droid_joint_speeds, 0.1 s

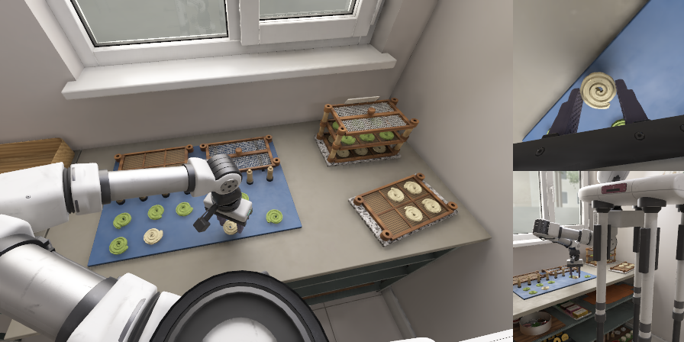R joints -66 105 108 140 93 67 -38, 546 4 813, -1 0 -100, 55 83 0, 44. Torso joints 614. Base. Head -10 50. Camera 246 -13 1401, 63 -11 -77, -18 -98 0

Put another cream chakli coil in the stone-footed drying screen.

[0.75, -0.11, -0.09, -0.01, 0.00, 0.13, -0.76, 0.61, 0.000, 0.000, 0.000, 0.00, 0.00, 0.00]
